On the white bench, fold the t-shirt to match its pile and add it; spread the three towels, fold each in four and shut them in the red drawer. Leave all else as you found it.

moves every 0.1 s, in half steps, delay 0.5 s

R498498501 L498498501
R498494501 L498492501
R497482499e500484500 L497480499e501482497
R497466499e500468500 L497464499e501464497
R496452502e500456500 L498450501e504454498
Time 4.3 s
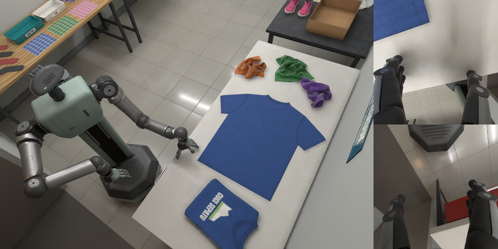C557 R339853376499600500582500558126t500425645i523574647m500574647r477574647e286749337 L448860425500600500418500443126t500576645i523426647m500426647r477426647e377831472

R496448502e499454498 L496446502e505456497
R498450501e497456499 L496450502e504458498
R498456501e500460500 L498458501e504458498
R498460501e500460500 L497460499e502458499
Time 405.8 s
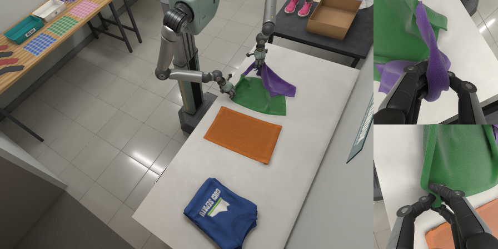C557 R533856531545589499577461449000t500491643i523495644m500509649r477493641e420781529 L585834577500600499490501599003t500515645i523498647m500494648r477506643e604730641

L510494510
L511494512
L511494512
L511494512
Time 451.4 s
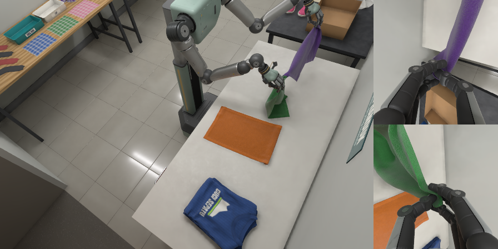C557 R595795485559575472562435456000t500493642i523495644m500511649r477493641e489798527 L684795618545580461432559543001t500507643i523512641m500488649r477502643e579779614

R448550531506500505500 L449548532503502508500e483514500
R448552531506500505500 L452550533503502508500
R451550531505498507500 L452548533502502506500
R451550531506498508500 L449550532
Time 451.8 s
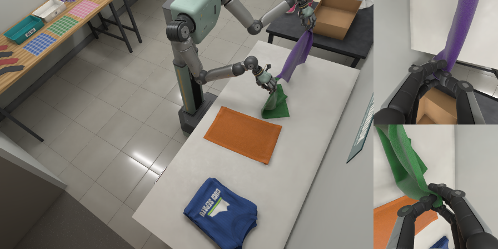C557 R584805493555579474564440453000t500493642i523495644m500511649r477493641e478803531 L673805626536584460429553547001t500507643i523512641m500488649r477503643e576781613

R450552530506498508500 L451550531502500503500
R450550530505498507500 L451548531502500506500
R451550531505498507500 L451550531502500506500
R453548530505500507500 L454546532503500505500
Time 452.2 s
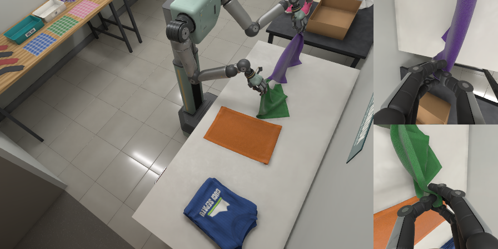C557 R574816499552582477567444451000t500493642i523495644m500511649r477493641e466806537 L664815632532586461427549548001t500507643i523512641m500488649r477503643e572784612

R453548530505500507500 L454546532503502505500
R453546527505498507500 L453546530501502504500
R454544529506498508500 L454544529501500504500
R456544528506498508500 L454542529503500505500
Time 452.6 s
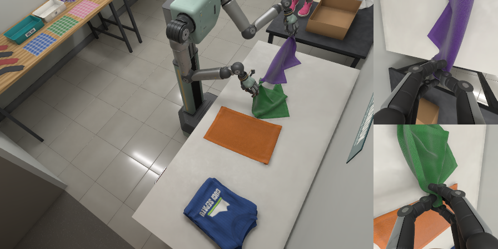C557 R564827506548586481570450450000t500493642i523495644m500511649r477493641e455807542 L654827639529588461426546549001t500507643i523512641m500488649r477503643e566788612

R458542527505496507500 L457540530505502504500
R459538526505496507500 L460538527503502505500
R461536524505498507500 L463536523503500505500
R464534522503498505500 L464532522502500503500
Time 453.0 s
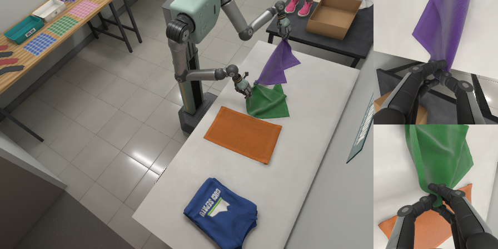C557 R553839513543589485574456449000t500493642i523495644m500511649r477493641e444806545 L643839646525589462424542550001t500507643i523512641m500488649r477503643e562791613

R466530521503498505500 L466530521502500503500
R471526518503498505500 L471526518502500503500
R474522515503498505500 L475522517
R482514510 L484512511501502502500
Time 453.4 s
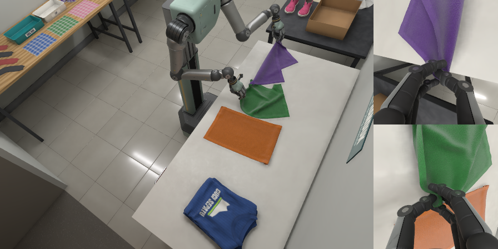C557 R545847519539592489577461449000t500493642i523495644m500511649r477493641e437805548 L635847652522591465423539551001t500507643i523512641m500488649r477503643e557794615

hold
hold
hold
hold
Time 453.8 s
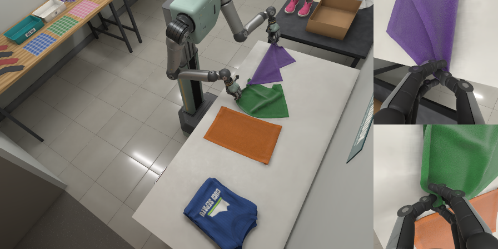C557 R540852522536593491579465449000t500493642i523495644m500511649r477493641e432804550 L629853655521592465423537552001t500507643i523512641m500488649r477503643e554796616

R498502501t500515492r500499500e499500484
R498508501t500506496i500504500m500489494r500509503e496500481
R496510498t500487502i500522503m500508498r500524506e498500489
R496508501500500500500t500474503i500535503m500515498r500537505e497500499
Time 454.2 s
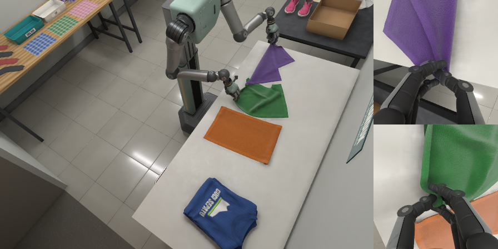C557 R539853522536593491579465449000t500493642i523495644m500511649r477493641e431804550 L629853655520592465423536552001t500507643i523512641m500488649r477503643e554796617

R494506502t500471503m500521497r500530503
R492506503i500520500m500517499r500518501
R492506503t500489501i500512500r500511500
R492504503t500496500i500506500
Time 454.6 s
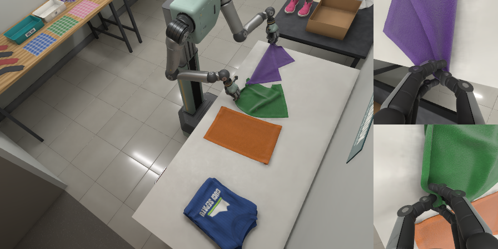C557 R539855522536593491579465449006t500490642i523504645m500513648r477505645e430804547 L629853655520592466423536552001t500507643i523512641m500488649r477503643e554796617

R491502501
R489500502
R483496504
R475494505
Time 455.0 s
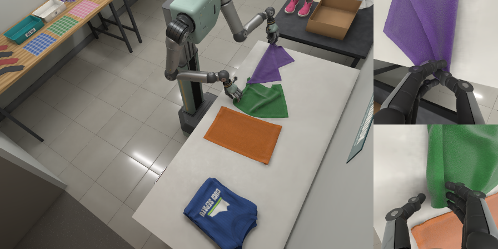C557 R538856523535593491579465449048t500466645i523531647m500532647r477530647e429803547 L629853656520592465423536552001t500507643i523512641m500488649r477503643e554796617

R469490504
R468488503 L497498499
R474482498497502499500
R485474493
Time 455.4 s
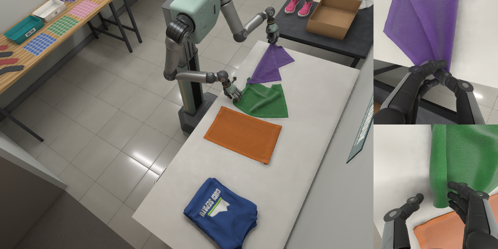C557 R536856523535593491579465449049t500465645i523533647m500532647r477533647e427803547 L629853655520592465423536552001t500507643i523512641m500488649r477503643e554796617

R498458487494504502500
R509444484492504503500
R518440480492502503500
R525446480495502503500
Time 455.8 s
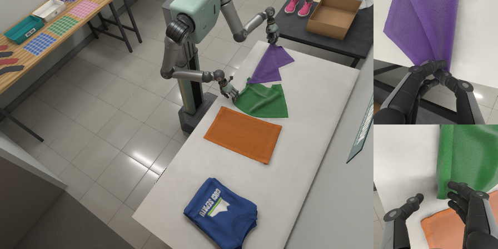C557 R529853524536593490578464449049t500465645i523533647m500532647r477533647e421800548 L629853656520592465423536552001t500507643i523512641m500488649r477503643e554796617

R537454479497496507500
R545460477500492507500
R553468478501490509500
R562470474501490509500
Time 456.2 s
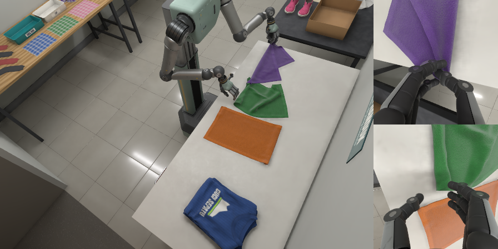C557 R531843520534593485578463449049t500465645i523533647m500532647r477533647e424801543 L629853655520592466423536552001t500507643i523512641m500488649r477503643e554796617

R567474471500490507500
R570478471500490507500
R570482471500492507500
R566486476502492506500
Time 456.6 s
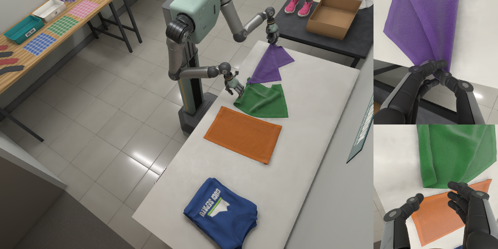C557 R541835515530594486582467453049t500465645i523533647m500532647r477533647e442806549 L629853655520592465423536552001t500507643i523512641m500488649r477503643e554796617

R540492487
R511496495
hold
hold
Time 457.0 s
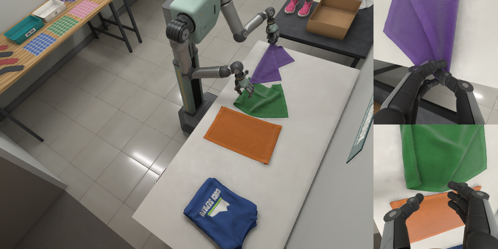C557 R557830509525596488587473459049t500465645i523533647m500532647r477533647e463807545 L629853655520592466423536552001t500507643i523512641m500488649r477503643e554796617

hold
L498498497
L495498493 B500503500
L492498488 B499507500
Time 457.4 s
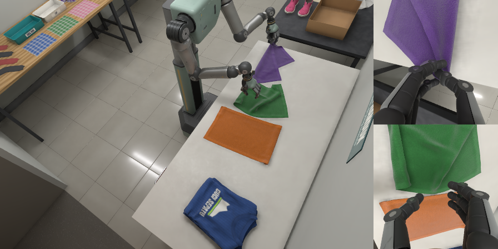C557 R562829507523597489588474461049t500465645i523533647m500532647r477533647e470806543 L629853655520592465423536552001t500507643i523512641m500488649r477503643e554796617

L489500484 B498510500
L488500482 B498512500
L488498479 B498513501
L489498476 B499513501
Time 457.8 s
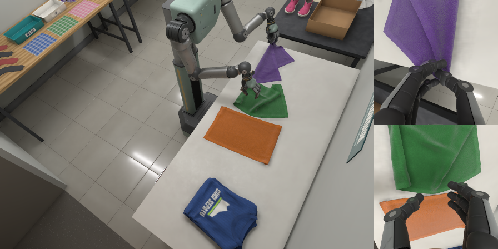C557 R562829507524597489588474461049t500465645i523533647m500532647r477533647e470806544 L629853655520592466423536552001t500507643i523512641m500488649r477503643e554796616

L488498479 B499512500
L489498481 B499509500
L491498487 B499506500
hold
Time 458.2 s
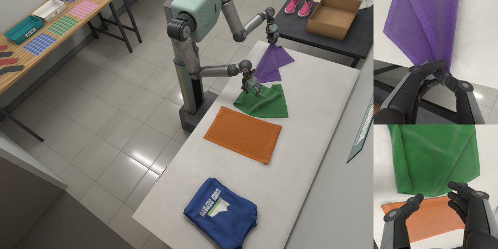C557 R564829512524597489588474461049t500465645i523533647m500532647r477533647e472806548 L629853655520592466423536552001t500507643i523512641m500488649r477503643e553796617

hold
L497496499
hold
hold
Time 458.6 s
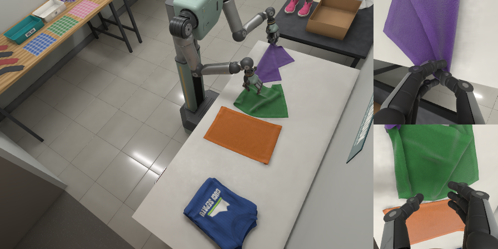C557 R567829516524597489588474461049t500465645i523533647m500532647r477533647e474806552 L629853655520592466423536552001t500507643i523512641m500488649r477503643e552796618

hold
L497496499507500500500
L499494498517500500500
L498492497524500500500
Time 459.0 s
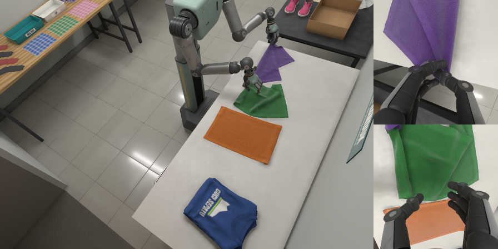C557 R566829516524597489588474461049t500465645i523533647m500532647r477533647e474806552 L629853655520592466423536552001t500507643i523512641m500488649r477503643e552796618

L496492498529500500500
L497492495532500500500
L495494493533500499500
L495496493532500500500
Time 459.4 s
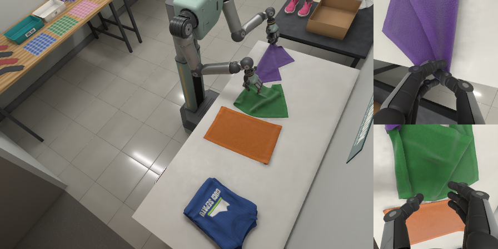C557 R567829516524597489588474461049t500465645i523533647m500532647r477533647e474806552 L629853655520594471423533554001t500507643i523512641m500488649r477503643e548798621

L495496493529500500500
L497496495524500500500
L498496497520500501500
L499496498510500500500
